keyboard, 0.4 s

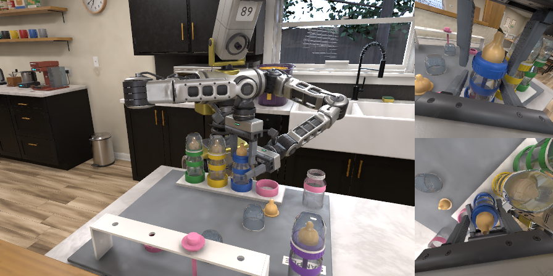R 101 324 756, 0 100 0, -60 0 80, 66. L 93 370 752, -81 18 -56, -57 0 82, 68. Base. Camera 450, -1 33 94, 100 2 0

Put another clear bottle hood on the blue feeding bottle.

R> a2 r29 s6 z6 L> d24 r5 w15
